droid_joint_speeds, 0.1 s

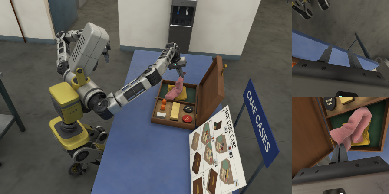R joints 117 15 -117 48 97 -90 -10, 629 -232 177, 25 -33 -91, -55 72 -41, 3. L joints 121 67 -93 121 110 -95 22, 364 245 163, 16 -11 -98, 57 82 0, 50. Torso joints 281. Base. Camera -337 -977 1037, 50 56 -66, 77 -64 3

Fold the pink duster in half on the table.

[0.30, -0.21, 0.07, -0.04, -0.12, -0.31, 0.02, 1.00, 0.00, 0.00, 0.00, 0.00, 0.00, 0.00, 0.00, 0.55, -0.002, 0.000, 0.000, 0.00]
